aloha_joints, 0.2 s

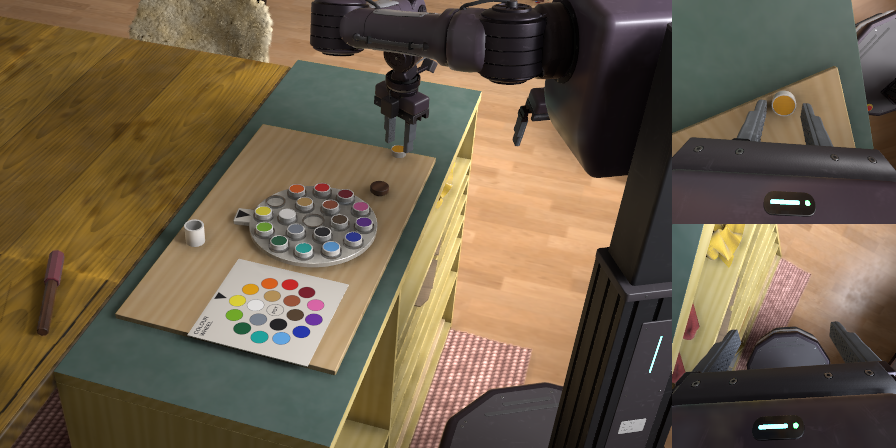R joints 4 12 -45 118 1 -101 45, 376 -25 87, 27 1 -96, 1 -100 -1, 110. L joints 76 49 -97 89 -72 -8 71, 472 253 44, 0 0 -100, -85 -53 0, 42. Torso joints 723. Base. Camera -1139 719 1100, 78 -16 -61, -19 -98 2
[1.329, 0.858, -1.701, 1.557, -1.252, -0.136, 1.238, 0.38, 0.066, 0.214, -0.791, 2.063, 0.022, -1.769, 0.786, 1.00, 0.723, 0.000, 0.000, 0.000]

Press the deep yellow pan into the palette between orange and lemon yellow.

[1.312, 0.850, -1.707, 1.540, -1.232, -0.144, 1.227, 0.38, 0.066, 0.214, -0.792, 2.063, 0.022, -1.769, 0.787, 1.00, 0.723, 0.000, 0.000, 0.000]
